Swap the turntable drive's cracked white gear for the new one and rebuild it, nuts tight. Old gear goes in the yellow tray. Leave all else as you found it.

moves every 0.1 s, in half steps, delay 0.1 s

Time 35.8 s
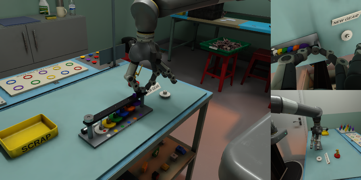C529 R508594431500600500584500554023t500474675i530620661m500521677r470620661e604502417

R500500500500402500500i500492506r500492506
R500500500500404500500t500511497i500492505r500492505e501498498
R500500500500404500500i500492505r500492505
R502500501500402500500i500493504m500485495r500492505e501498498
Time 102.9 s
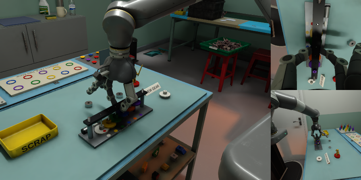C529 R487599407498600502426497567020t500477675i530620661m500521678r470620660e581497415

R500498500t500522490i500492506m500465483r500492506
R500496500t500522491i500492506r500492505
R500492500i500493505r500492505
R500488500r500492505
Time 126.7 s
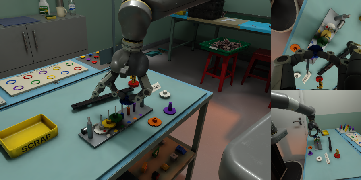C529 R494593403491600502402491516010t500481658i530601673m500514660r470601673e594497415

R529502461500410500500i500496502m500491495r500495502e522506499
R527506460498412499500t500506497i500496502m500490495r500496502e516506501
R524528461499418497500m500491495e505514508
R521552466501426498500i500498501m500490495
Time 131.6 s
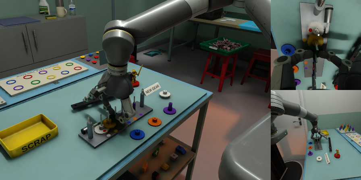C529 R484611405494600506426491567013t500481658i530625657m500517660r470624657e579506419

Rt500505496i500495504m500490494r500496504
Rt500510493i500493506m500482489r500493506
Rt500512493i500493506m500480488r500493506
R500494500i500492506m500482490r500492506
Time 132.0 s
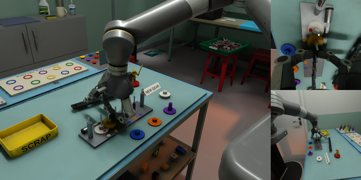C529 R484611405494600506426491567008t500482657i530621660m500514658r470622660e579506419

R500484500t500512494i500492506m500482490r500492506
R500464500t500511494i500492506m500483491r500492506
R500444500t500510495i500492505m500485492r500492505
R502428501t500508496i500492505m500487494r500492505e518468486
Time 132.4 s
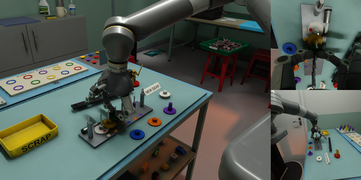C529 R484607405494600506426491567007t500482657i530612667m500513658r470612667e579503418

R500428500i500492505m500488494r500492505
R501450498498498499500t500506497i500492505m500490496r500492505
R500476496498494499500i500493504m500490495
R501492484500478500500t500505498i500496502m500492496
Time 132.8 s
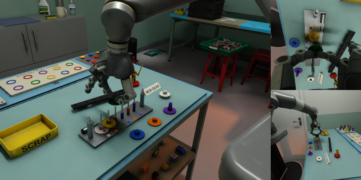C529 R484593404493600506426491566008t500482657i530602673m500514659r470603673e583497415

R504498472500458500500t500503499i500498501m500496498
R505500454500436500500t500502499r500500499e505504503
R508500441500418500500t500503499i500499500e504508505
R509500437500412500500t500504498m500494497r500499500e501506503
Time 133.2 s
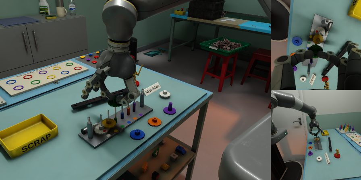C529 R485592398492600504409491540009t500482658i530598675m500514660r470599675e584496415

R507500436498410499500i500499500m500492496r500496501e496504502
R506502438498410499500t500506497i500498501m500491495r500496502e489506503
R508510439500412500500m500490495e486508503
R506532440500418500500i500498501e476518509
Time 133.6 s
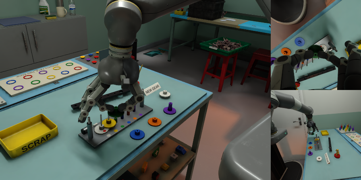C529 R486592384492600498404491474009t500482657i530597675m500514659r470596676e583497415

R504556448500426500500t500507497m500489495e467530512
R502578466498450499500e464540516
R501586484500476500500e469544516
R501576494500492500500
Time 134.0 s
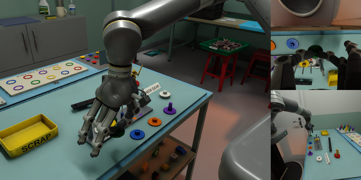C529 R487603373494600494431492428008t500482657i530595676m500514659r470595676e576503418

R501558498t500506497m500491495
R502534501t500505498m500491496
R502516501m500492496
R500506500t500504498i500499500m500493497r500499500
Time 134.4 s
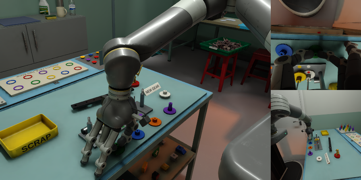C529 R488617372495600493433492426008t500482658i530595676m500514660r470595676e572509420

Rt500503499m500495498
Rt500503498
Rm500494497
Rt500503499m500495498
R500500500500498500500t500501499m500498499
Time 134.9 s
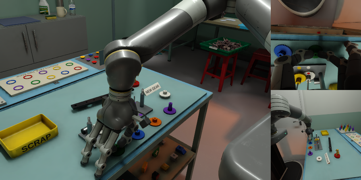C529 R488617372494600493433491426009t500482658i530595676m500514660r470595676e572510420

R500500500500496500500t500499500m500501500
R500492500t500498500m500502500
R500480500500502500500t500497500m500503500
R500454500500506500500t500496500m500504500e513478494
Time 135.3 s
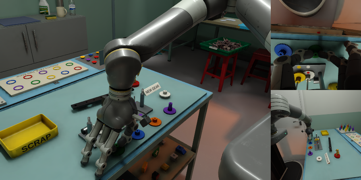C529 R487616372494600493434491425013t500480658i530595676m500516660r470594676e572509420

R500430504500508500500t500496500i500514493m500505500r500514493e521468489
R496420514500524500500t500498500i500517491m500503500r500520489e526462485
R491422525500544500500i500517490r500517490e526464485
R488446538501566498500i500516489r500516489e518474490
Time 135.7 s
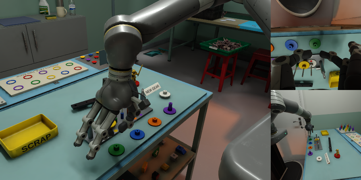C529 R487601374493600494424491435020t500477658i530608670m500521660r470609669e577503418

R486474545498580499500i500514490r500512491e509486494
R483492550500586500500i500510492r500509493e502494497
R483498550500588500500r500505496e497496498
R484500549500586500500i500502498e492498497
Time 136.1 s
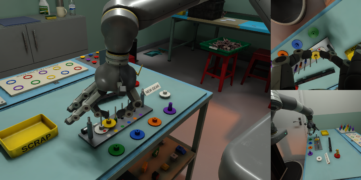C529 R484596385491600499401491490021t500477658i530622659m500521660r470623659e580499416

R484500549500586500500i500504496r500501499e489498498
R483500546500582500500i500504496e487500499
R485500543500574500500e487500499
R489500529502550501500i500504496r500503497e491500499
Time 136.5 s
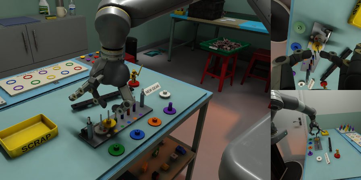C529 R480596395493600504415492551021t500477658i530622660m500521660r470622659e577499416

R496498514502526501500i500503497
R499500506502512501500
hold
R500500500
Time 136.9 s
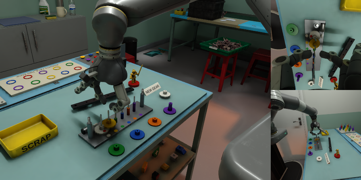C529 R479596398493600506427491567021t500477658i530621660m500521660r470622659e576499416

Ri500503497
hold
hold
R500510500i500503497
R500522500
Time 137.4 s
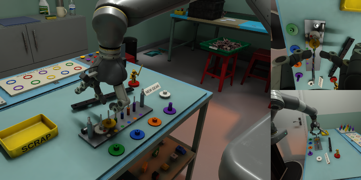C529 R479596398493600506426491567021t500477658i530620661m500521660r470622659e576499416

R497544501498502499500i500503497
R497562501498504499500i500503497e483538516
R499562502i500503497
R500550500i500503497
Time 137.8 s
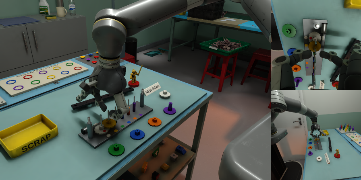C529 R478605399494600506427492568021t500477658i530618663m500521660r470622659e573504418

R501530498
R501514498t500504500i500508493m500495500r500502498
R500504500502498501500t500505500
R500500500502496501500m500495500
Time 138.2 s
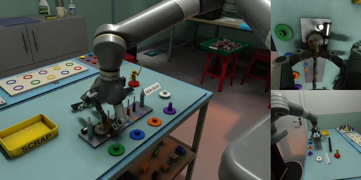C529 R479612399494600505427492568019t500477658i530617664m500520660r470622659e572507419

R500500500500496500500t500504500m500497500r500503497
Rt500501499m500496498r500503497
Rt500506496i500500499m500487493r500500499
Rt500510493i500496503m500480487r500496503
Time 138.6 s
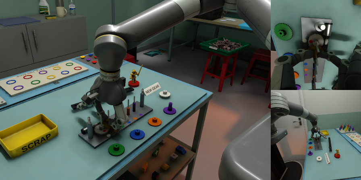C529 R479612398494600506426491567011t500481658i530621660m500516661r470621660e572507419

R500498500t500511493i500493506r500494505
R500494500t500511495i500494505m500482490r500494504
R500484500t500509495i500496503m500483491r500496503
R500464500t500509496i500496503m500484492r500496503
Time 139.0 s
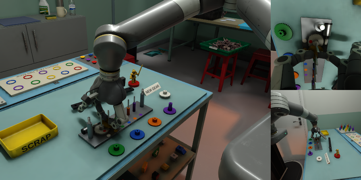C529 R478612399494600506426492567007t500483656i530613667m500513659r470613667e572507419

R500444500t500506498i500496502m500489495r500494504e512476491
R502430501t500503499i500497502m500493497r500496502e515470488
R502426501t500502499m500495498e517464484
R500444500i500496502r500498501
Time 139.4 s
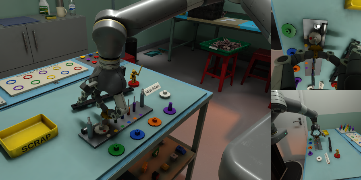C529 R479601399494600506426491567008t500482657i530608670m500514660r470606671e575502417

R499470497i500498501r500495503
R498490492500492500500i500498501r500494503
R496498481500480500500i500497502
R494500456500456500500
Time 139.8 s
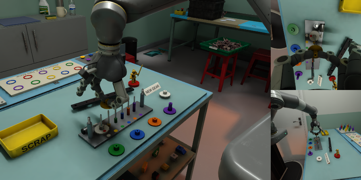C529 R478593398493600506424491565009t500482657i530605672m500514660r470602673e576497415

R489500434500432500500i500497501r500496502e481504500
R486500421500420500500t500504498i500499500m500493496r500496502e474508500
R485500415500414500500e466508498
R484500412500412500500i500497501r500497501e461506495
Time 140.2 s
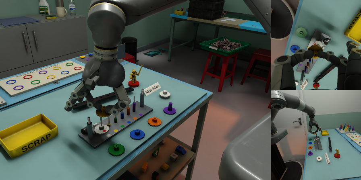C529 R476593385491600502403491524009t500482657i530601674m500514660r470598675e572498415

R486500413500412500500i500496502m500492496e457506494
R485502415498414499500t500505498i500496502e453508492
R485508418498416499500i500496502e449512492
R487530430500430500500e449522494
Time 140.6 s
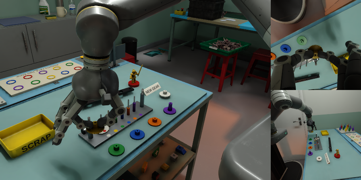C529 R473593366492600497409492459009t500482657i530598675m500514660r470595676e563499413

R491556450499450502500e453532499
R495576474497472501500e464542506
R499582490500490500500e473544509
R501574498500498500500
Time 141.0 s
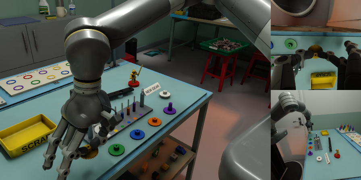C529 R471604354495600494433492426009t500482657i530596676m500514660r470595676e552505412

R502556501
R502532501
R500514500
R500504500t500503499i500499500m500494497
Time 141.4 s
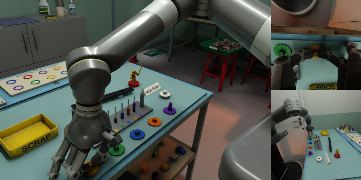C529 R471617354495600493434492426009t500482657i530596676m500514660r470595676e548512413

Rm500495498
hold
Ri500501500r500501500
Rt500502499m500496498
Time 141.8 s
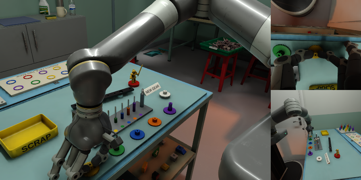C529 R471617354494600493434491426009t500482658i530595676m500514660r470595676e548512414

R500500500500498500500t500501499i500499500m500499499r500500499
R500500500500496500500t500499500i500499500m500501500r500499500
R500492500500500500500t500498500m500502500
R500478500t500496500m500503500
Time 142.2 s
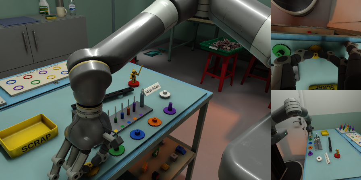C529 R471617354494600493435491425011t500481658i530595676m500516661r470595676e549512414

R500450500500502500500t500495500m500504500e514476497
R501424503500504500500i500514493m500505499r500513493e522464495
R502414513500516500500t500499500i500520489r500517491e530456493
R504420528500534500500i500523486r500517490e538458495
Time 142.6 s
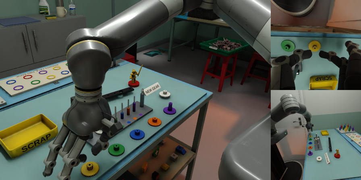C529 R471605354494600493432491427020t500476658i530602673m500520660r470601673e552507413

R504446550501558498500r500515490e541470502
R505474567499578497500i500510492r500513490e541484507
R505494576498588499500i500506495r500510492e538492507
R505498579500592500500r500506495e535494505
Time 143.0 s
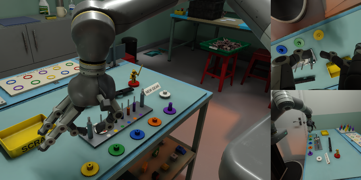C529 R472595366492600497406491468021t500477658i530622660m500521660r470620661e561500413

R506500577500592500500i500502498e530494505
R506500577500590500500e524494503
R506500574501586498500e518496502
R505502567501578498500i500503497e511500502
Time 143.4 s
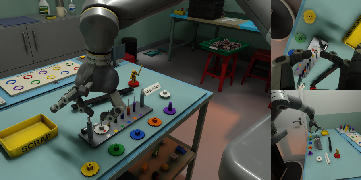C529 R473594384492600502407491536021t500477658i530622659m500521660r470624657e568499414

R502504546502556501500
R501506524502530501500
R501506510
R499502502500502500500
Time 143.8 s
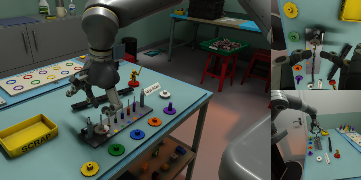C529 R474595392493600505426491567021t500477658i530622659m500521660r470624657e570499415

hold
hold
R500510500
R499526502501502498500
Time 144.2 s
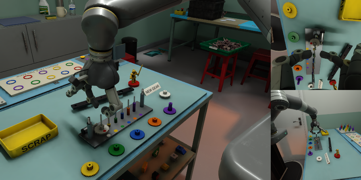C529 R473596392493600505426491567021t500477658i530622659m500521660r470624657e569499415

R499550502
R497566501502502501500e486538515
R500566500501502503500
R500554500
